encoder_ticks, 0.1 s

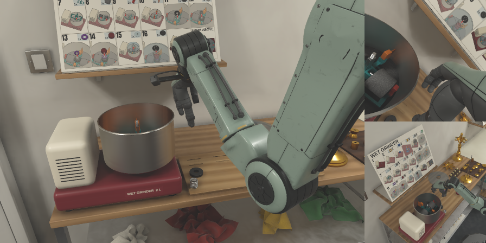R joints 28 8 122 -20 -95 9, 485 -289 220, -11 -13 -99, 66 -75 3, 67, tips 20 13 149, 31 99 150, 8 99 150, -13 48 79. Torso joints 789. Base. Camera 115 381 562, 45 -78 -43, -87 -49 -3
2370,2137,3439,1821,971,2149,67,20,13,149,31,99,150,8,99,150,-13,48,79,789,0,0,2048

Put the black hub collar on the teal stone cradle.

2363,2120,3416,1812,1008,2169,66,19,13,149,31,99,150,8,99,150,-13,48,79,789,0,0,2048
